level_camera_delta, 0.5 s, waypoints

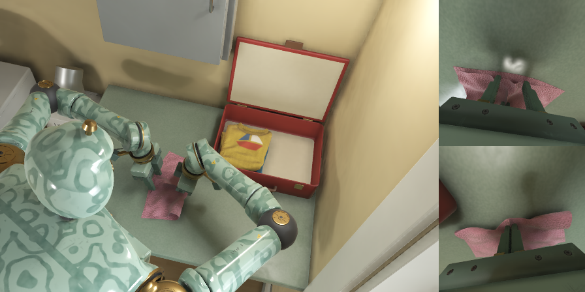R -23 1098 613, -22 97 6, -26 0 -97, 2. L -111 1091 635, 21 98 -6, 25 1 97, 46. Base. Camera 1114, 7 81 58, 100 -8 0

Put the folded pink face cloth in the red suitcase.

R500502500500500500498 L502507502498500494500 B500500500
